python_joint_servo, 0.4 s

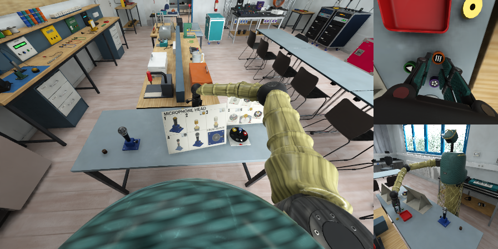R joints 85 33 70 73 92 67 -29, 886 -225 886, 0 0 -100, 93 -36 0, 26. Torso joints 809. Base. Head -10 50. Camera 126 -14 1653, 63 -11 -77, -17 -98 0
arm.servo_j([1.483, 0.579, 1.221, 1.268, 1.614, 1.171, -0.510])
arm.gripper.move(0.026)
torso.move(0.809)
base.move(0.000, 0.000, 0.000)
head.move(-0.176, 0.873)

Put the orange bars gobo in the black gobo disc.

arm.servo_j([1.548, 0.664, 1.219, 1.370, 1.626, 1.202, -0.395])
arm.gripper.move(0.000)
